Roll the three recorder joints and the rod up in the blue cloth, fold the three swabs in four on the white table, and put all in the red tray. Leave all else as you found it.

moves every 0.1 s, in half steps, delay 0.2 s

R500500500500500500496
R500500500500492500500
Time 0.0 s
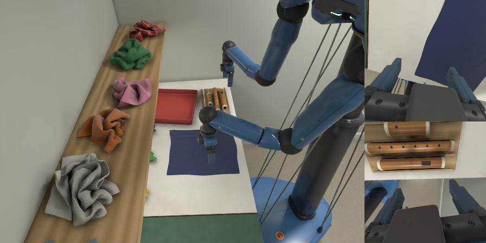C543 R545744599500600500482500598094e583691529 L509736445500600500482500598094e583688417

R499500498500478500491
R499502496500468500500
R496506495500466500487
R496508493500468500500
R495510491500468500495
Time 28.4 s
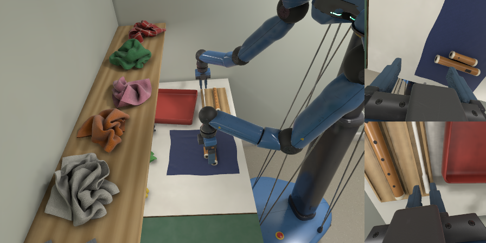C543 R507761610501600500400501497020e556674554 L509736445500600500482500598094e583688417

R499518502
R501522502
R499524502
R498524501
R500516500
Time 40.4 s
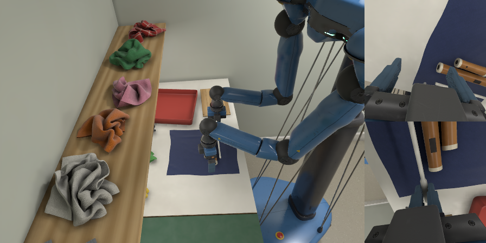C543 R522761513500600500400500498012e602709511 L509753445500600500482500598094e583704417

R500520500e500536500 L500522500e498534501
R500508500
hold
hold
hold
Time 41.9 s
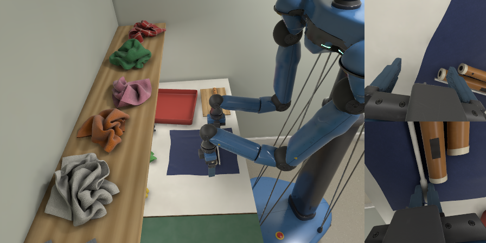C543 R521773512500600500400500498012e601718511 L509760445500600500482500598094e583713417

R494502500
R496502499
hold
hold
R500500500500500500507
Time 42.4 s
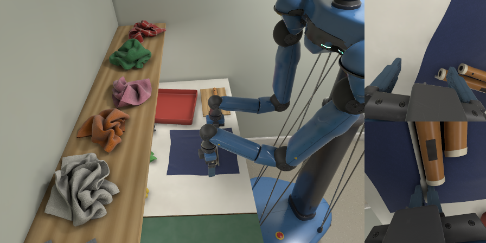C543 R520774512500600500400500498012e600718511 L509760445500600500482500598094e583713417

hold
R500500500500500500510
R500500500500500500507
hold
hold
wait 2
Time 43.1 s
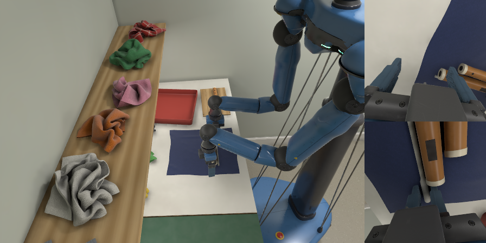C543 R520774512500600500400500498022e600718511 L509760445500600500482500598094e583713417

hold
hold
R500492500 L504498499500514500497
R501484502 L507496496500528500493
R501478502 L512492492500534500500
R501472502 L516490489500534500491
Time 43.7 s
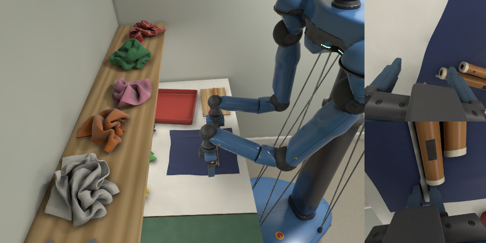C543 R520773512500600500400500498019e600718511 L509760445500600500489500599094e583713417

R501470504 L517490489500534500500
R502470506500500500503 L519490488500534500497
R502474514 L521494492500532500500
R502478527500500500504 L519496494500532500495
R504480543 L518496499500530500500
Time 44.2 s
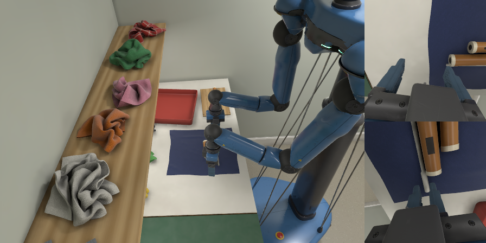C543 R520765514500600500400500498019e599718511 L514758442500600500522500598081e587714415

R506480557 L520500503500528500496
R508480569 L521502506500526500500
R506480577500500500504 L524502510500526500496
R508484583 L524502512500526500500
R508488585502500499503 L524502512500526500495
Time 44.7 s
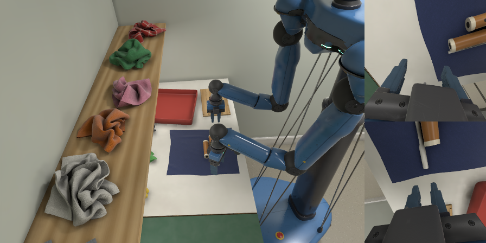C543 R522760528500600499400500498027e598719510 L519757442500600500548500588068e591716414

R508490583 L525504514499526498500
R507494579 L527506515499526498496
R506498577 L526504517500526500500
R507502579 L527504519500526500495
R506504584 L528506519500526500500
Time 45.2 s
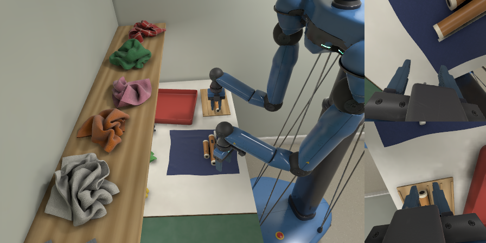C543 R524757553500600499400500498030e590719513 L527759447500600500570500571059e597717413

R507506588502500499503 L527506519500526500496
R507508588 L524504518500526500500
R506508584500500500504 L524504518500526500496
R506510576 L524506518500524500500
R504512563 L522506518500526500495
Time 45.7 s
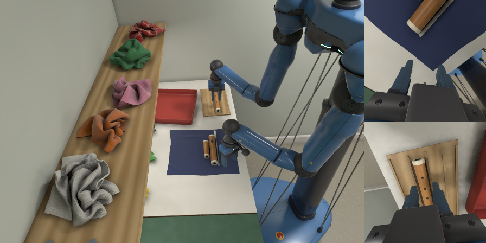C543 R526759577500600499400500498035e582717522 L534760452500600500586500551046e601718412

R503512545502498499500 L522504517502526499500
R502512529 L521504515502526499496
R502514514 L517504514500526500500
R501518504 L515502514500526500496
R500524500 L514502511500526500500
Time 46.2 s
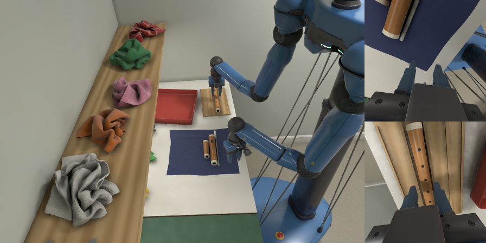C543 R527762588500600500400500497034e578716528 L539761456500600500595500531037e604718411

R500528500 L511502509500526500495
R499528498 L506502507500526500500
R499524498 L503502503500524500500
R500518500 L502500501500514500500
R500512500
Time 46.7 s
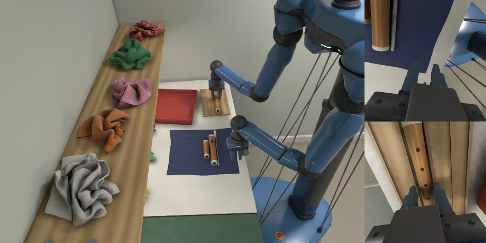C543 R527770588500600500400500497034e579716528 L542762459500600500600500506028e605718411

R500506500
hold
hold
R500500500500500500495
hold
R500498500500500500495
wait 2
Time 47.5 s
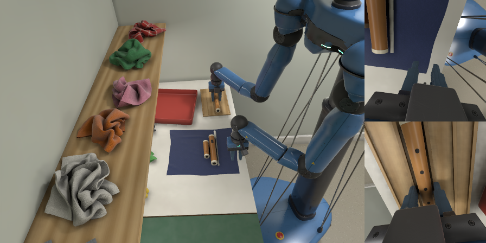C543 R527772588500600500400500497034e579716528 L542762459500600500600500502028e605718411

R500500500500500500495
hold
hold
hold
hold
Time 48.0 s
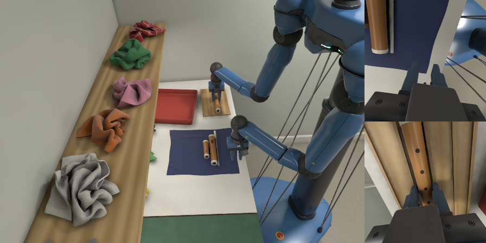C543 R527772588500600500400500497029e579716528 L542762459500600500600500502028e605718411

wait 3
R502500499500500500495
hold
R500500500500500500495
hold
hold
R499492498 L500502500
R499484498
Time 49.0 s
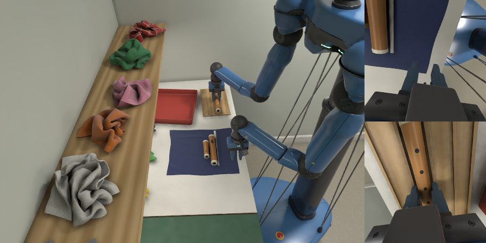C543 R527772588500600500400500497028e579716528 L542762459500600500600500502028e605718411

R499474496 L500504500
R498466494 L500506500
R496466493 L500508500
R495470491 L501510502
R495474483 L501512502
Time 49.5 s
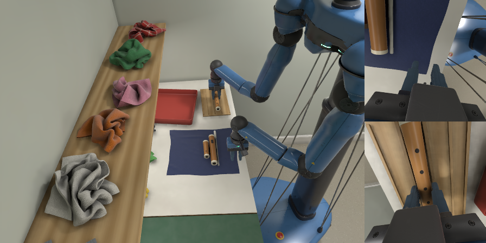C543 R527767588500600500400500497028e579716528 L542763459500600500600500502028e605718411

R493480475 L501512502
R488482460499500498500 L499512502
R486482446 L499514502
R485484434 L500514500
R482484424499502498500 L500514500
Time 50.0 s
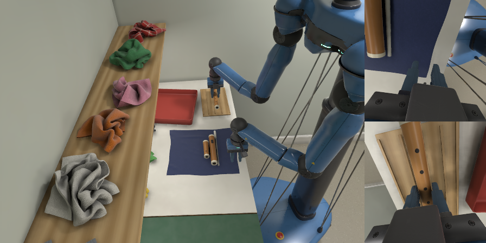C543 R524760581501600500400501497028e579716525 L542766459500600500600500502028e605718411

R480486416 L499512502
R479486414 L499512502
R481488414499500498500 L501512502
R483492413 L501510502
R485494415 L500508500
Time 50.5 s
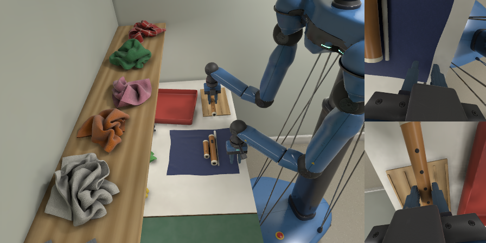C543 R519756560502600500400502498028e583718518 L542770460500600500600500502028e605718411

R487496420 L500506500
R489500422498500499500 L500504500
R491502421 L500504500
R490504417499500498500
R491508413 L500500500
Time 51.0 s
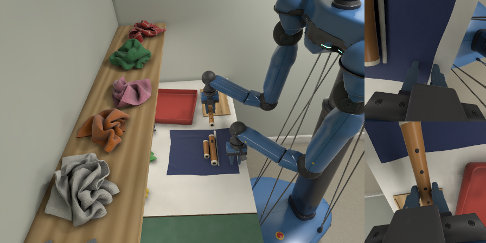C543 R515755537503600500400503498028e586718514 L542773460500600500600500502028e605718411

R494510410
R494512408
R492512411
R493512412
R495512418498500499500
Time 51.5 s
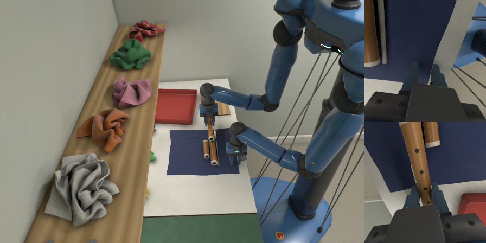C543 R513757513504600501400504498028e587718511 L542773460500600500600500502028e605718411

R495512426
R494510437499500498500
R495508449
R497506463
R500502477
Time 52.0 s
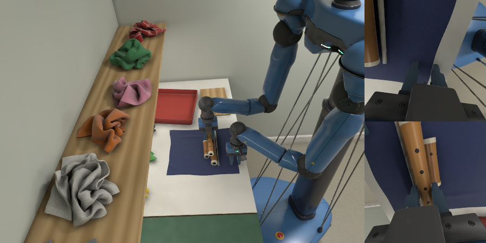C543 R511761490506600501400506498028e583718509 L542773460500600500600500502028e605718411

R499500490
hold
hold
hold
R500506500
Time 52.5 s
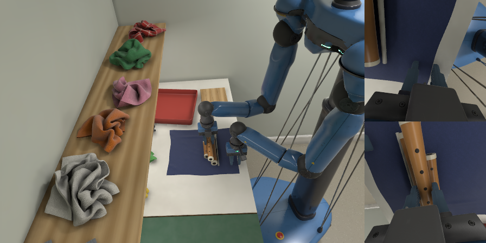C543 R510761486506600500400506498028e582718508 L542773460500600500600500502028e605718411

R500512500
R500516500
R500518500
R500514500
R500508500
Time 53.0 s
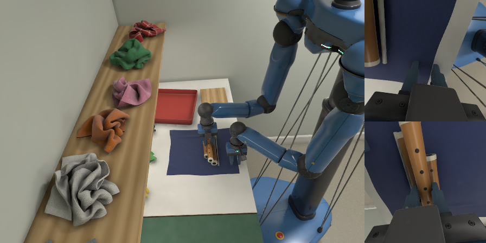C543 R510764486506600500400506498028e583718508 L542773460500600500600500502028e605718411

R500506500
R500506500
hold
R500500500
R500500500
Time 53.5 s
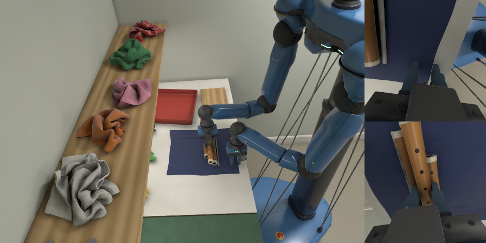C543 R510767486506600500400506498028e583718508 L542773460500600500600500502028e605718411

hold
hold
R500500500500502500510
R500500500500502500506
hold
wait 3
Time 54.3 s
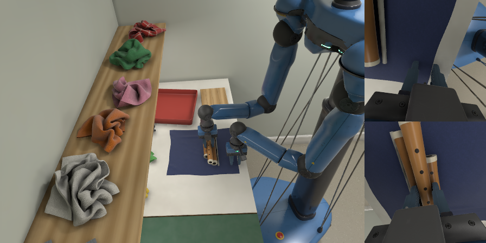C543 R510767486506600500400506499037e583718508 L542773460500600500600500502028e605718411

hold
hold
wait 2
R500498500
R500496500
R500494500
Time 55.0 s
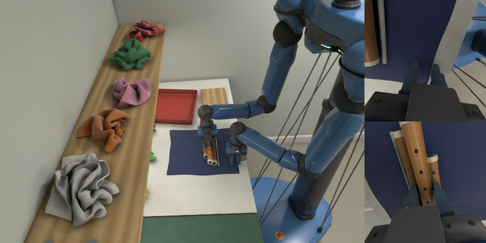C543 R510767486506600500400506499034e583718508 L542773460500600500600500502028e605718411

R500494500
R498492501
R498488501
R501480502
R504472505
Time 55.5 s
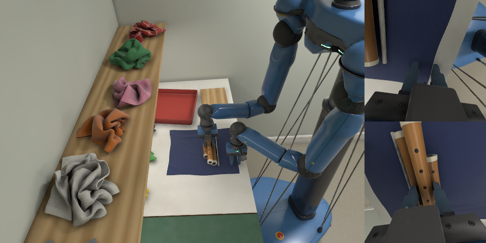C543 R510766486506600500400506499034e583718508 L542773460500600500600500502028e605718411

R505470509
R507474510
R515484516
R523494522501500502497
R534500532499500504500
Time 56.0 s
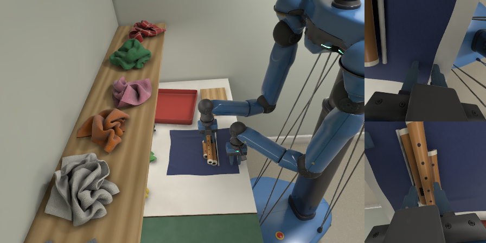C543 R511759488506600500400506499034e583718508 L542773460500600500600500502028e605718411

R544500537499500504500
R551500539501498504500
R552500541501500504500
R547500538501500504500
R541502534
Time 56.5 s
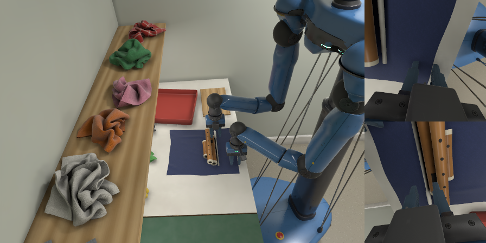C543 R521758496502600500400502498031e596719512 L542773460500600500600500502028e605718411

R535506527501500502500
R532512524501500502497
R532520522500500500500
R529530521
R529536521
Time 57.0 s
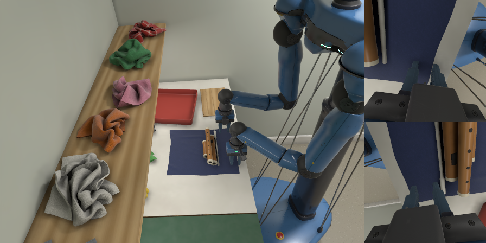C543 R532760505500600500400500498031e611717513 L542773460500600500600500502028e605718411

R527536519
R522534517
R519532513
R513524509
R510516505
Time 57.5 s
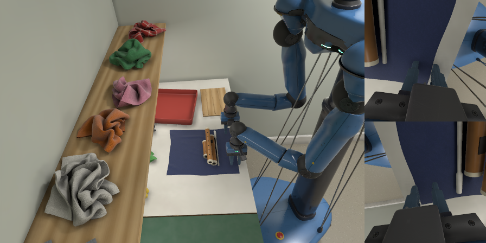C543 R540769511500600500400500498028e620715512 L542773460500600500600500502028e605718411

hold
hold
hold
hold
R494506500 L496504501
R492512500 L494510500
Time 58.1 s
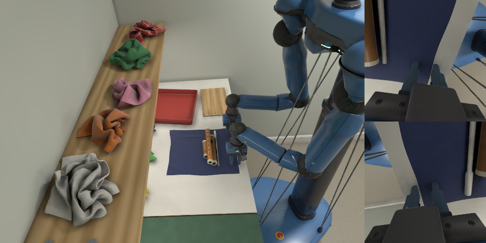C543 R542773512500600500400500498028e622714511 L542773460500600500600500502028e605718411

R494512500 L496512499
R498508501 L498510501
R500506500 L500506500
L500504500
R502504499
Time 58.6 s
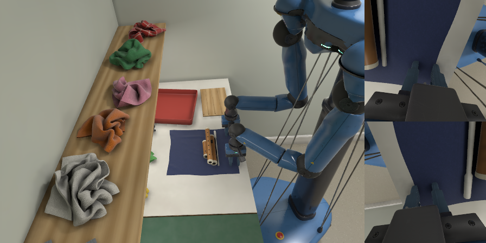C543 R540775512500600500400500498028e621714511 L541775460500600500600500502028e604718412

hold
hold
R500504500500500500496 L500504500500500500496
hold
hold
hold
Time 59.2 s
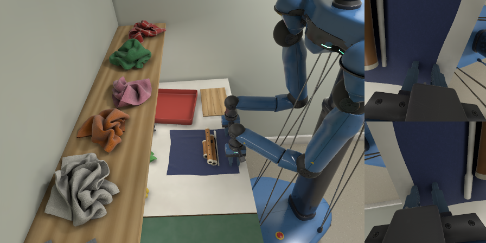C543 R540775512500600500400500498028e621714511 L541775460500600500600500502028e604718412

L498504501500500500497
hold
R498504501500500500495 L498504501500500500497
R496504501 L498504499
R494504500500500500495 L496504499500502500495
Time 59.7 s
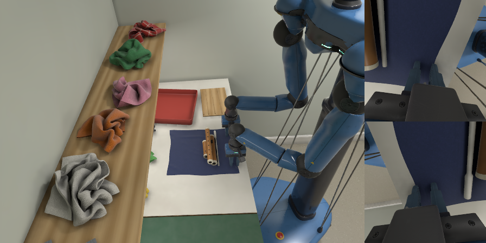C543 R540775512500600500400500498019e620714511 L541775460500600500600500502019e604718412

R494504500 L494504500
R494504500500500500495 L494504500500500500495
R494504500 L494504500
R494504500500500500497 L494504500500500500497
R494504500 L493504498
